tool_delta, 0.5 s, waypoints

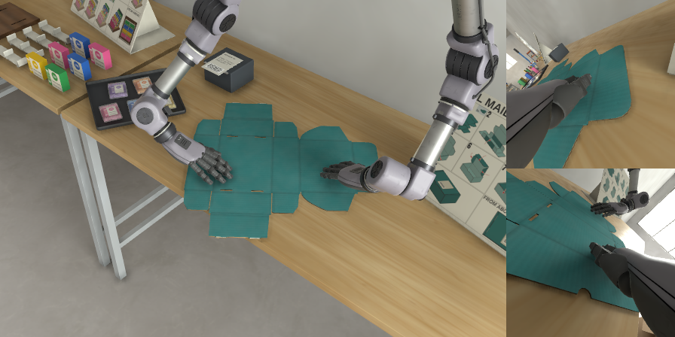R -155 1116 1216, 8 100 -4, 94 -9 -34, 30, tips 55 104 75, 30 143 97, 5 154 101, -20 145 97, -44 120 88. L 269 1112 1120, -5 100 8, 44 10 -89, 28, tips 55 -104 74, 30 -142 97, 5 -151 105, -20 -145 98, -44 -123 85. Base. Camera 1915, 0 67 74, 100 0 0

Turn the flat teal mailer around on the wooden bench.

R455541510506501498484t500500500i500501500m500482516r500500500l500502497 L510477504496502509498t500500500i500500500m500504504r500500499l500499499 B500500500
